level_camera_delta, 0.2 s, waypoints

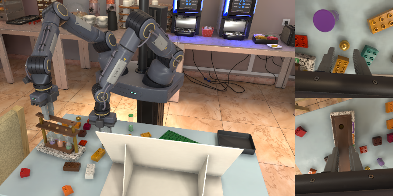R -396 560 849, 0 100 0, 35 0 94, 19. L -176 682 872, 0 100 0, 98 0 -18, 37. Base. Camera 742, 1 48 88, 100 -3 0

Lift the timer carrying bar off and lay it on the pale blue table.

R499482508500501500481 L488451493500538500493 B500499500
